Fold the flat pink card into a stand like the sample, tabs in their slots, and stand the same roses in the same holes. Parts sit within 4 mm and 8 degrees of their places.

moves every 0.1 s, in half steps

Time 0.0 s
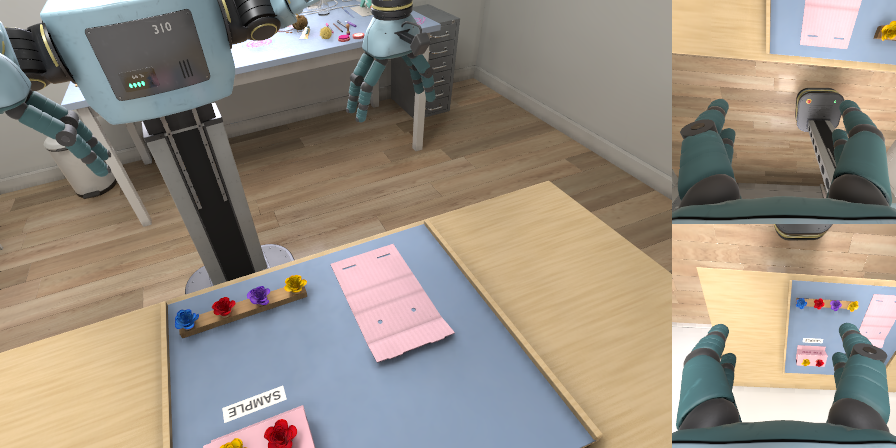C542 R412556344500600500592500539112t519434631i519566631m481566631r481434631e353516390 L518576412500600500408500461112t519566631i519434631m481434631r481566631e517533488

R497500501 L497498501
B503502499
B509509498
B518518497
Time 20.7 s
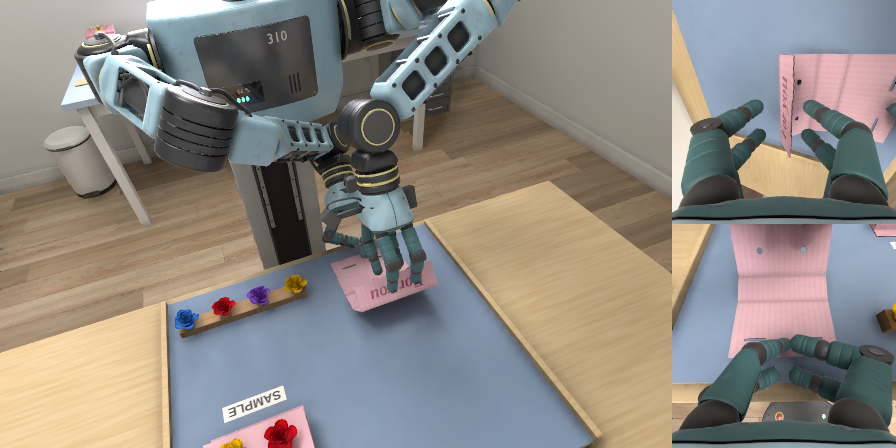C542 R502635382525564427405500468000t501500632i519513606m481513605r481487605e450560370 L514613350512594469469534589040t519528631i519471631m481471631r481528631e558529413

L522480427548500519500
L524512420548500519500
L524542421548502519500
L519570435548502519500
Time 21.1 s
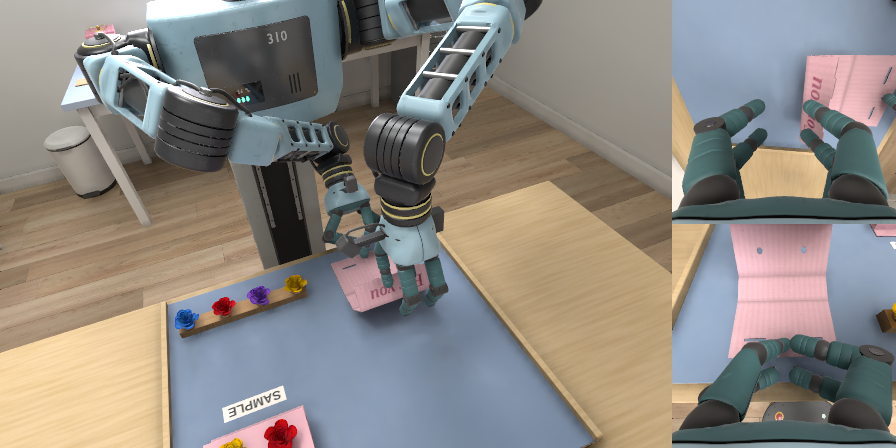C542 R502635382525564427405500468000t501500632i519513606m481513605r481487605e450560370 L517613338503600495467506594039t519528631i519472631m481473631r481527631e553537405

L514588454548500519500
L506590477545500516500
L501580496538500513500
L498556506524500509500
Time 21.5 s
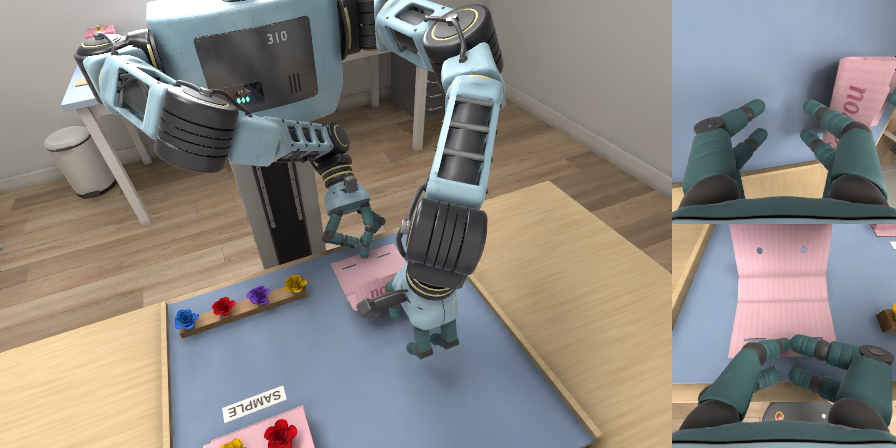C542 R502635382525564427405500468000t501500632i519513606m481513605r481487605e450560370 L519626333493598520468479592039t519528631i519473631m481473631r481527631e540554395

L498532506513500505500
hold
L499504502
Rt497495501
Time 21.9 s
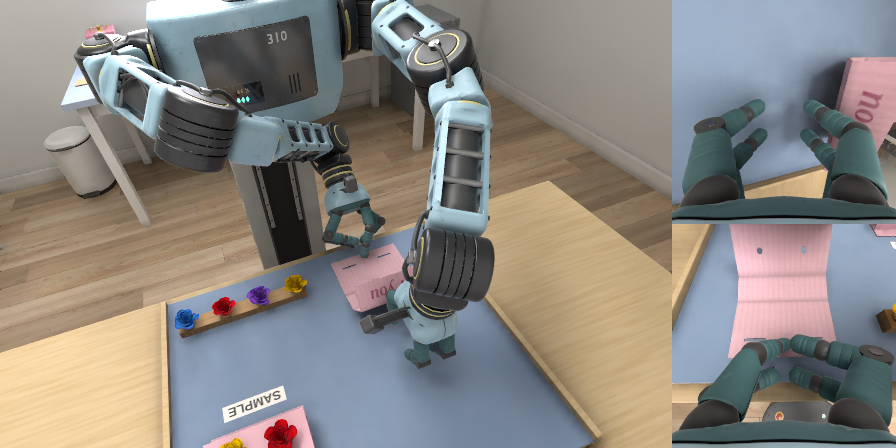C542 R502635382525564427405500468000t501500632i519513606m481513605r481487605e450560370 L519630334491596526469472591039t519528631i519473631m481473631r481527631e535558393

Rt497495501
Rt498493501 L499498504
Rt498495500 L497490509504500501500
L493480519508500503500
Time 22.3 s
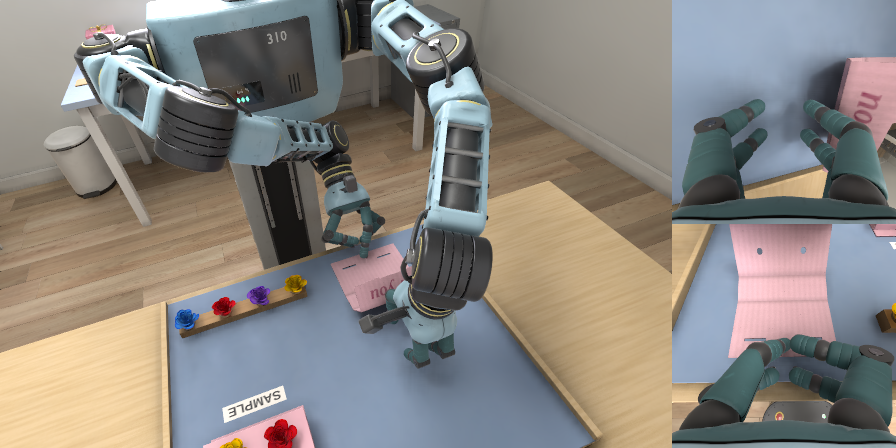C542 R502635382525564427405500468000t501501633i519513606m481513605r481487605e450560370 L518629334491596526469472591039t519528631i519473631m481473631r481527631e536558393

Rt498493501 L487472538511500504500
Rt498493501 L482470555515500505500
Rt498493500 L476470572519500507500e545468518
Rt498494500 L472472584523500508500e544470520
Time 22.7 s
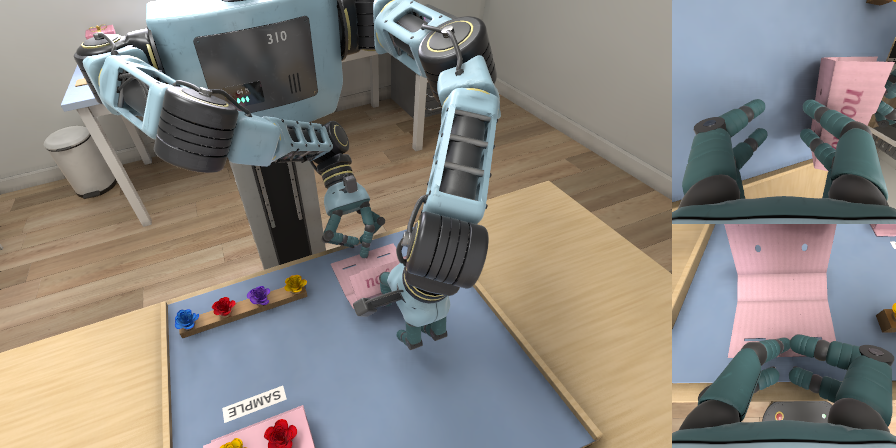C542 R502635382525564427405500468000t501500632i519513606m481513605r481487605e450560370 L516625341489594533469466589039t519527631i519473631m481473631r481527631e541555395

L472480584523500508500
Rt497494501 L474492580523500508500
Rt497493501 L475504570519500507500
L480514557t500501500
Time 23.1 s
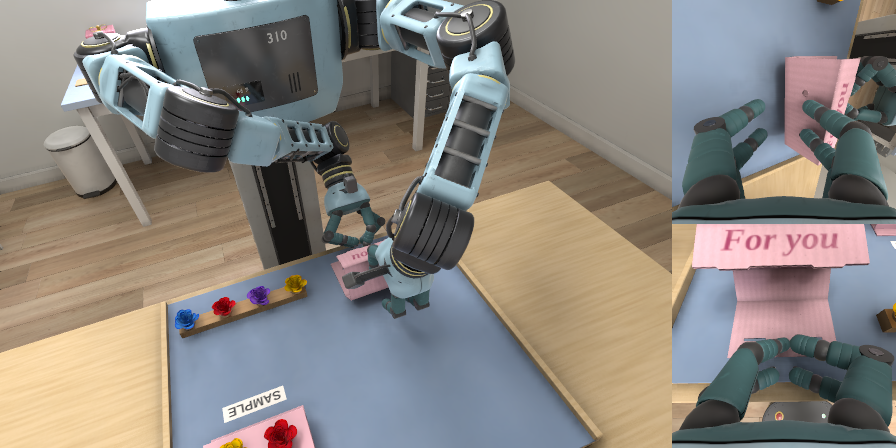C542 R502635382525564427405500468000t502499632i519513606m481513605r481487605e450560370 L512623353485589543471455584038t519527631i519473631m481473631r481527631e547552398

Rt497493502 L485522543508500503500r500501500
L489526532
L492524523t500502500
Rt497496501 L494520517
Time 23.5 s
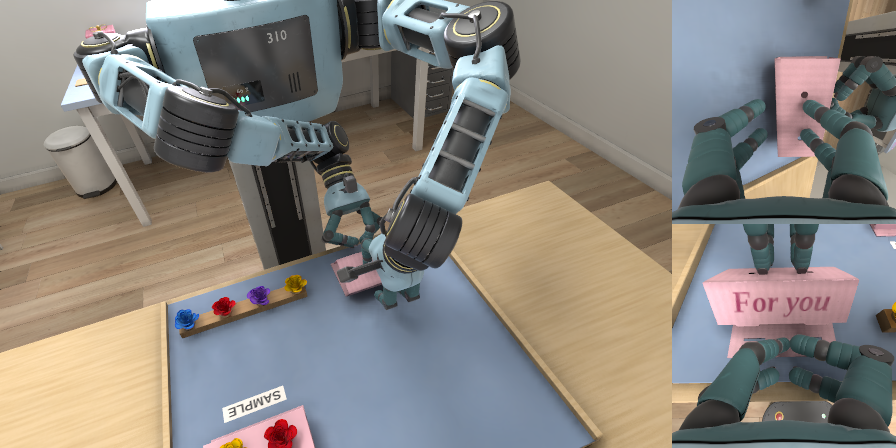C542 R502635382525564427405500468000t501499632i519513606m481513605r481487605e450560370 L510626359484588546471452583039t519527631i519473631m481473631r481527631e549553399

L494514517
L493506521
L490502528t500499500
L489498532
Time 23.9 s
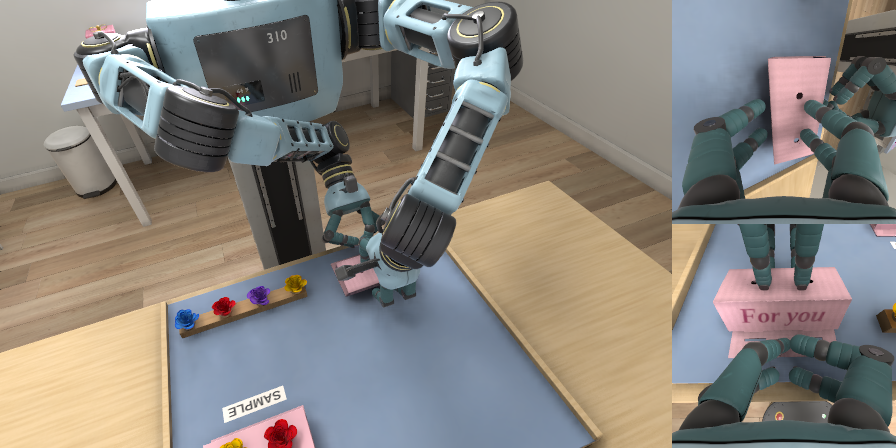C542 R502635382525564427405500468000t501500632i519513606m481513605r481487605e450560370 L509628362484588546472452583040t519528631i519473631m481473631r481527631e551553400

L488498534r500501501
L489498530
L492500523
Li500501499
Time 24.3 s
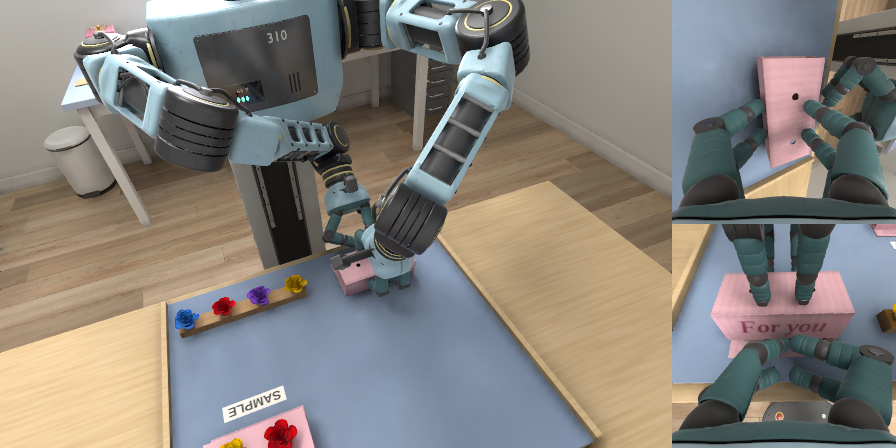C542 R502635382525564427405500468000t501500632i519513606m481513605r481487605e450560370 L508628366484588545472452583040t519528631i519472632m481472631r481529632e553552402

Rt498495500
hold
hold
Rt497496501 Li500502500r500498499
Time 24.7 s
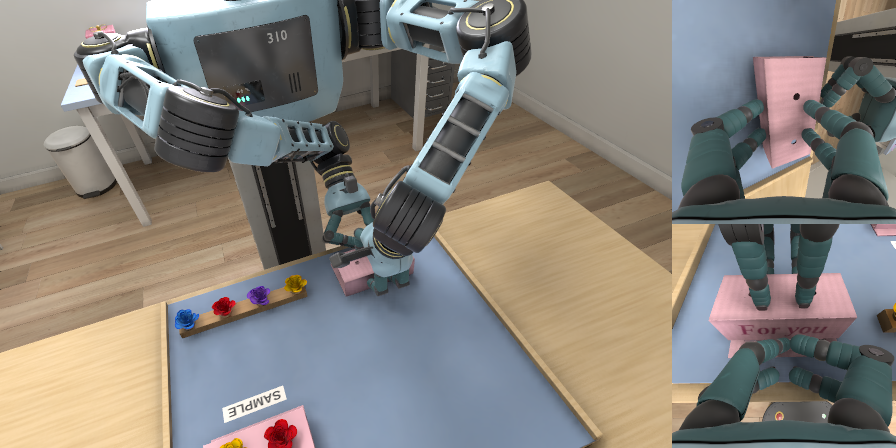C542 R502635382525564427405500468000t501500632i519513606m481513605r481487605e450560370 L507628367484588545471452583040t519528631i519471631m481472631r481529632e554552402

Rt497497500
R498504499 L499502504
R498502499t497496501 L499506504
R498500499t497496501 Lm500502499
R498500499 L497508503i500503500
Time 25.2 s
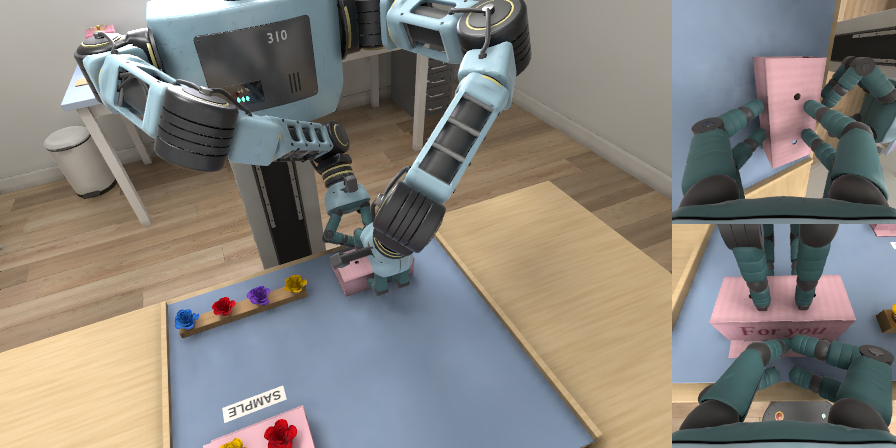C542 R502635382525564427405500468000t500501633i519513606m481513605r481487605e450559370 L507628367484588545472452583040t519528631i519472631m481472631r481528631e554552402

R500500500t498496500 Lm500502500r500498500
Rt498495500 L499506502
hold
L499504502
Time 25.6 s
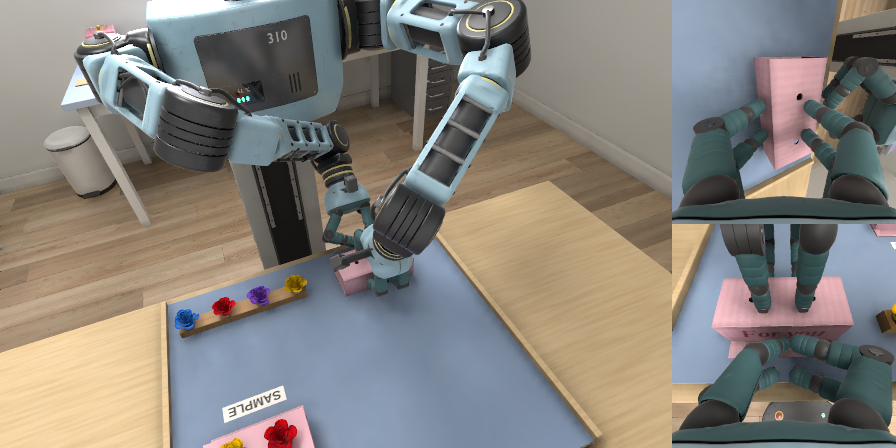C542 R502635382525564427405500468000t501499633i519513606m481513605r481487605e450559370 L507629367484588545472452583039t519528631i519473631m481473631r481528631e554552402

R501500498
Rt498498499 L499504504i500501500
Rt498499499 L499506504
R499500496 Lt500499501
Li500500501
Lm500500501r500498500
Rt498499499
Rt498500499 Lt500499500
Li500501500
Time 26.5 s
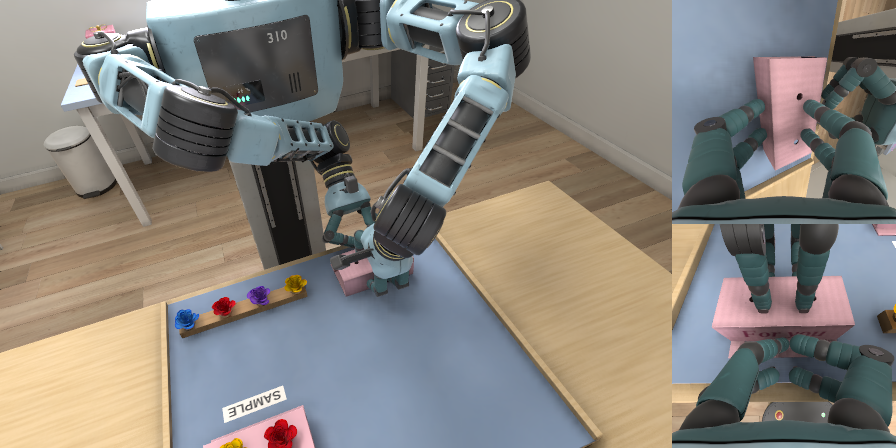C542 R502635382525565428405500468000t501498632i519513606m481513605r481487605e450559370 L507629367484587546472452583039t519528632i519472632m481472632r481528631e554552402

Lm500501499
R499496497502500501500 L499504502t500503499i500497499m500497499r500501499e495498496
R496478505513500507500t498501499 L503492492m500496499r500502499e491490495
R495454509529498513500 L509478476t500503500i500496500r500503500
R490428505549498517500t498502499 L528472444t500502500i500498500
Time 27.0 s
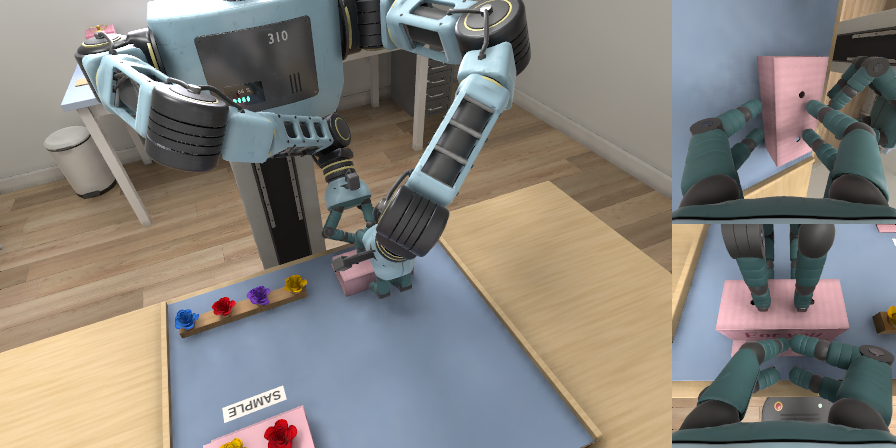C542 R502632382522571434405499467000t501499632i519513606m481513605r481487605e448558368 L508628365484587546472451583045t519531631i519469631m481469631r481530631e553551402

R486414491566498523500t499501500 L548474417497498497500
R482420472578500526500t500501500 L572492411493490495500
R481436457582500527500 L586510418491480495500
R480452448580500526500 L590522437491472495500m500501500
